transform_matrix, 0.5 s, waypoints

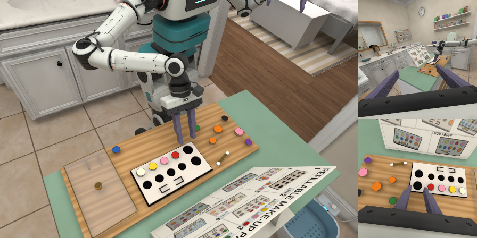R 502 -406 73, 41 -9 -91, -21 -98 0, 41. L 393 249 338, 49 -85 -19, -87 -49 -2, 128. Base. Camera 765 -779 706, -41 50 -76, 68 72 10
right matrix: 0.884 -0.215 0.414 0.502 -0.194 -0.977 -0.093 -0.406 0.425 0.002 -0.905 0.073; gripper: 0.041
left matrix: 0.075 -0.869 0.489 0.393 -0.173 -0.494 -0.852 0.249 0.982 -0.021 -0.187 0.338; gripper: 0.128
base: 0.000 0.000 0.000

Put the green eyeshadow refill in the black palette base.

right matrix: 0.875 -0.265 0.404 0.479 -0.239 -0.964 -0.113 -0.317 0.420 0.003 -0.908 0.059; gripper: 0.042
left matrix: 0.075 -0.869 0.489 0.393 -0.172 -0.494 -0.852 0.249 0.982 -0.021 -0.187 0.338
